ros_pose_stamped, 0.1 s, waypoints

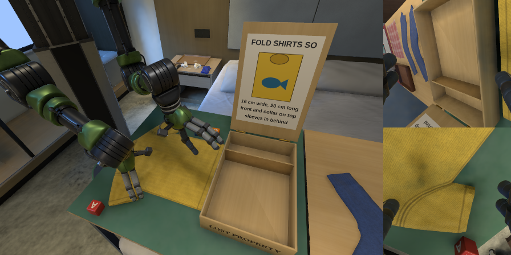R 562 97 60, 1 -1 -100, 100 -8 1, 116, tips 0 -67 146, 12 66 147, -12 66 147. L 651 321 186, 66 36 -66, -62 -23 -75, 116, tips 0 67 146, 12 -66 147, -12 -66 147. Base. Camera 996 148 607, -69 28 -66, 43 90 -7
right_pose: {position: {x: 0.5620, y: 0.0968, z: 0.0602}, orientation: {x: 0.736, y: 0.676, z: 0.002, w: 0.007}}
right_gripper: {position: 0.1161}
right_thumb: {thumb_x: 0.0000, thumb_y: -0.0671, thumb_z: 0.1460}
right_index: {index_x: 0.0115, index_y: 0.0661, index_z: 0.1469}
right_middle: {middle_x: -0.0115, middle_y: 0.0661, middle_z: 0.1469}
left_pose: {position: {x: 0.6514, y: 0.3210, z: 0.1857}, orientation: {x: -0.761, y: 0.501, z: -0.192, w: 0.366}}
left_gripper: {position: 0.1160}
left_thumb: {thumb_x: 0.0000, thumb_y: 0.0670, thumb_z: 0.1457}
left_index: {index_x: 0.0115, index_y: -0.0660, index_z: 0.1469}
left_middle: {middle_x: -0.0115, middle_y: -0.0660, middle_z: 0.1469}
base: {forward: 0.0000, left: 0.0000, turn_left: 0.000}

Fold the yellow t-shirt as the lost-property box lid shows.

right_pose: {position: {x: 0.5649, y: 0.0919, z: 0.0572}, orientation: {x: 0.754, y: 0.657, z: 0.005, w: 0.010}}
right_gripper: {position: 0.1079}
right_thumb: {thumb_x: 0.0000, thumb_y: -0.0631, thumb_z: 0.1460}
right_index: {index_x: 0.0115, index_y: 0.0621, index_z: 0.1469}
right_middle: {middle_x: -0.0115, middle_y: 0.0621, middle_z: 0.1469}
left_pose: {position: {x: 0.6516, y: 0.3098, z: 0.1707}, orientation: {x: -0.790, y: 0.452, z: -0.200, w: 0.362}}
left_gripper: {position: 0.0990}
left_thumb: {thumb_x: 0.0000, thumb_y: 0.0534, thumb_z: 0.1484}
left_index: {index_x: 0.0115, index_y: -0.0559, index_z: 0.1487}
left_middle: {middle_x: -0.0115, middle_y: -0.0559, middle_z: 0.1487}
base: {forward: 0.0002, left: -0.0004, turn_left: 0.000}
